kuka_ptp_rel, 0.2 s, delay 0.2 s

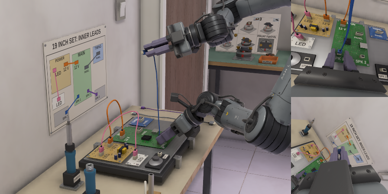R joints 70 20 -96 116 24 -82 3, 536 68 373, 92 22 -33, 39 -37 84, 12. L joints 21 19 -72 95 39 -58 -148, 501 24 71, 75 -6 -66, -9 -100 -1, 29. Torso joints 469. Base. Camera 169 1344 645, 27 -91 -30, -96 -28 0

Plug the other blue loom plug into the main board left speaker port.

R: GRIP(0.0)
L: PTP_REL {A1 0.98, A2 1.92, A3 -3.38, A4 4.87, A5 5.72, A6 -3.11, A7 -2.91}
